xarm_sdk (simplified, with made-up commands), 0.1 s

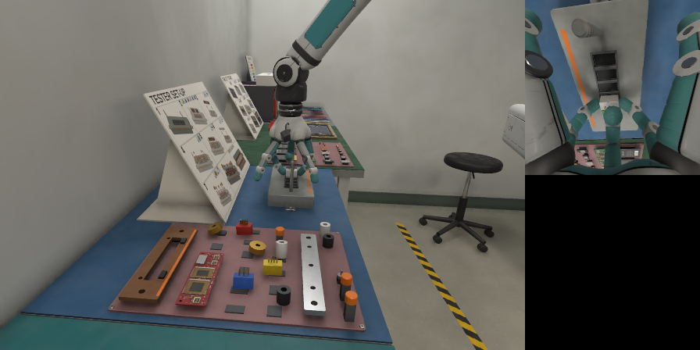R 619 -78 48, -2 -3 -100, 75 -66 0, 89, tips 0 -119 127, 110 -36 130, 10 15 145, 13 -17 93, -27 -8 146. Camera 358 720 322, 37 -87 -32, -92 -40 2
arm.set_servo_cartesian([618.7, -78.4, 47.7, 180.0, 1.9, 48.6])
arm.set_gripper_position(478)
arm.move_thumb(0.0, -118.5, 126.8)
arm.move_index(109.9, -35.8, 130.4)
arm.move_middle(9.9, 14.9, 145.3)
arm.move_ring(12.7, -16.7, 92.7)
arm.move_little(-27.0, -7.8, 146.5)

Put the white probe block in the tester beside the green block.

arm.set_servo_cartesian([618.9, -78.6, 45.8, 180.0, 1.9, 48.6])
arm.set_gripper_position(472)
arm.move_thumb(0.0, -118.6, 126.7)
arm.move_index(111.4, -36.3, 129.0)
arm.move_middle(8.0, 13.3, 144.3)
arm.move_ring(12.7, -16.6, 92.7)
arm.move_little(-25.1, -6.6, 145.6)
